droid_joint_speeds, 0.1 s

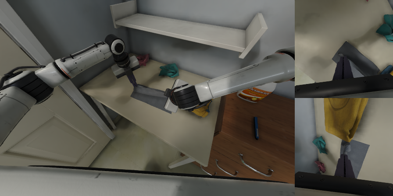R joints 106 25 -124 123 -137 70 44, 502 -98 893, 66 1 -75, -71 35 -62, 2. L joints 75 26 -72 78 73 -84 76, 586 106 888, 17 -18 -97, 45 -86 24, 2. Torso joints 347. Base. Head 3 52. Camera 146 4 1310, 62 3 -78, 5 -100 0

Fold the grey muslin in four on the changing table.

[0.14, 0.25, 0.06, -0.12, 0.19, -0.25, -0.33, 0.98, 0.05, -0.13, 0.15, -0.27, -0.03, 0.20, 0.00, 0.96, -0.001, 0.000, 0.000, 0.00, 0.00, 0.00]
